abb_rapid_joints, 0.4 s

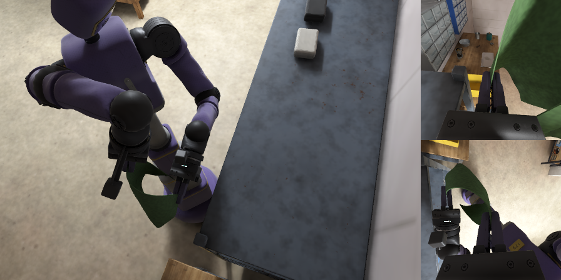R joints 136 -15 -137 37 -40 114 59, 371 -30 1664, -1 -40 -92, -45 -82 36, 2. L joints 22 18 -20 117 44 -52 166, 426 17 1493, 71 -68 -21, -70 -71 -6, 2. Torso joints 833. Camera 644 88 2189, -42 10 -90, 43 90 -11
T_ROB_R: MoveAbsJ [136.1,-14.8,-136.8,36.9,-40.0,114.0,58.7], vmax, fine, tool0;
T_ROB_R: g_MoveTo 1.9;
T_ROB_L: MoveAbsJ [22.2,17.9,-20.0,116.5,43.6,-51.5,166.1], vmax, fine, tool0;
T_ROB_L: g_MoveTo 1.9;
Set_torso [832.8];

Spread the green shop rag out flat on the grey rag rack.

T_ROB_R: MoveAbsJ [139.9,-12.7,-128.1,43.2,-51.6,110.1,52.6], vmax, fine, tool0;
T_ROB_R: g_MoveTo 0.0;
T_ROB_L: MoveAbsJ [26.0,16.6,-11.2,120.0,45.9,-65.3,159.3], vmax, fine, tool0;
T_ROB_L: g_MoveTo 0.4;
